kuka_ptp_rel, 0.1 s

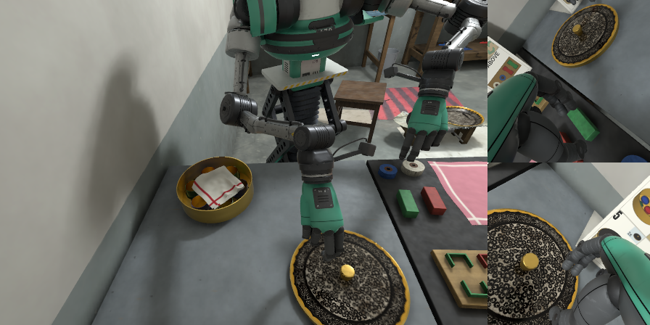R joints 32 23 -19 86 10 -76 32, 594 -267 109, -2 -1 -100, 96 -28 -1, 50, tips 15 14 124, 24 79 125, 7 79 125, -10 40 66, -21 39 59. L joints 69 47 -82 110 58 -52 23, 463 50 152, -1 0 -100, -71 70 0, 40, tips 15 -19 125, 24 -74 126, 7 -75 125, -10 -40 66, -21 -39 60. Torso joints 336. Base. Camera 838 -465 586, -75 15 -64, 29 95 -12

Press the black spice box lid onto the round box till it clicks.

R: PTP_REL {A1 2.75, A2 -2.65, A3 -0.92, A4 -6.22, A5 -2.12, A6 2.54, A7 1.96}
R: GRIP(49.4)
